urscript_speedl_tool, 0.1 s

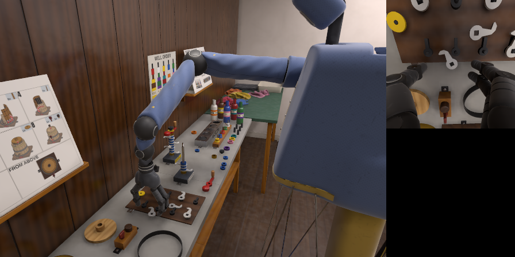R -190 686 860, 1 100 0, 90 -1 -43, 98, tips 0 -65 177, 15 56 178, -15 54 178. Base. Camera 736, 0 36 93, 100 1 0

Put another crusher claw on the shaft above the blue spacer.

speedl(in_tool([0.000, 0.000, 0.000, 0.00, 0.00, 0.00]), a=5)
rq_move(122)
set_thumb([0.000, 0.029, 0.002])
set_index([0.000, -0.038, -0.030])
set_middle([0.000, -0.037, -0.050])
set_base([0.000, 0.000, 0.00])
